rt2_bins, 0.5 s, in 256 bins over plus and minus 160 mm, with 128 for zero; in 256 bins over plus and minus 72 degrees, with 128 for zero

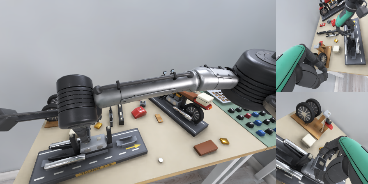R 479 50 116, 1 1 -100, 99 12 1, 24, tips 15 26 124, 23 65 125, 6 65 125, -10 43 56, -22 42 51. L 469 300 293, -1 0 -100, -57 82 0, 0, tips 15 -39 123, 18 -50 125, 6 -44 68, -10 -41 61, -22 -41 55. Base. Camera 218 -24 423, 80 -24 -54, -24 -97 7

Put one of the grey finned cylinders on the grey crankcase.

0 127 127 125 128 128 128 231 127 128 128 128 128 128 128 128 128 128 128 128 128 128 128 128 128 128 128 128 128 255 128 128 128 128 128 128 128 128 128 128 128 128 128 128 128 128 128 128
